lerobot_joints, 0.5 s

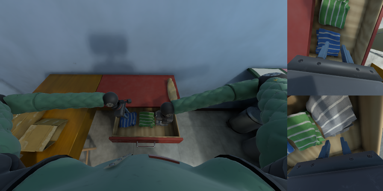R joints 74 46 -118 134 52 -71 105, 433 -146 712, 1 0 -100, -15 -99 0, 34. L joints 61 57 -94 136 61 -63 -10, 462 123 785, 0 -33 -94, -100 1 0, 39. Torso joints 683. Base. Head 0 52. Camera 137 1 1435, 62 0 -79, 0 -100 0
{"right_j1.pos": 74.4, "right_j2.pos": 46.4, "right_j3.pos": -118.4, "right_j4.pos": 133.6, "right_j5.pos": 52.1, "right_j6.pos": -71.0, "right_j7.pos": 105.2, "right_grip.pos": 30, "left_j1.pos": 60.7, "left_j2.pos": 56.9, "left_j3.pos": -93.8, "left_j4.pos": 135.9, "left_j5.pos": 61.1, "left_j6.pos": -63.1, "left_j7.pos": -9.7, "left_grip.pos": 35, "t1.pos": 682.8, "forward.pos": 0.0, "left.pos": 0.0, "turn_left.pos": 0.0, "pan.pos": -0.1, "tilt.pos": 51.6}

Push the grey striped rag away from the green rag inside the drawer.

{"right_j1.pos": 73.7, "right_j2.pos": 46.1, "right_j3.pos": -118.9, "right_j4.pos": 132.7, "right_j5.pos": 51.3, "right_j6.pos": -70.4, "right_j7.pos": 103.6, "right_grip.pos": 30, "left_j1.pos": 60.7, "left_j2.pos": 56.9, "left_j3.pos": -93.8, "left_j4.pos": 135.9, "left_j5.pos": 61.1, "left_j6.pos": -63.0, "left_j7.pos": -9.8, "left_grip.pos": 36, "t1.pos": 682.7, "forward.pos": 0.0, "left.pos": 0.1, "turn_left.pos": 0.0, "pan.pos": 0.1, "tilt.pos": 51.5}
